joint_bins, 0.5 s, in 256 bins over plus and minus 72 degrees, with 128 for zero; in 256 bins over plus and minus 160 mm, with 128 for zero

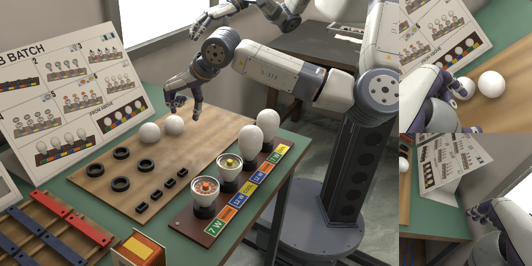R joints 10 30 -32 133 15 -67 22, 463 -82 988, 30 16 -94, 83 44 34, 96, tips 15 -12 123, 21 106 124, 4 106 125, -13 107 122, -28 104 102. L joints 15 46 -15 104 55 -67 -9, 531 303 924, 0 0 -100, -87 50 0, 32, tips 15 -15 125, 15 -80 126, 6 -44 74, -10 -40 66, -22 -39 59. Torso joints 782. Base. Camera 489 1061 1358, 0 -84 -55, -100 -1 1

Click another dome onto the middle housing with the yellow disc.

128 128 128 128 127 128 128 255 128 128 128 128 128 128 128 128 128 128 128 128 128 128 128 139 113 115 117 116 129 129 118 128 128 128 128 128 128 128 128 128 128 128 128 128 128 128 128 128 128 128
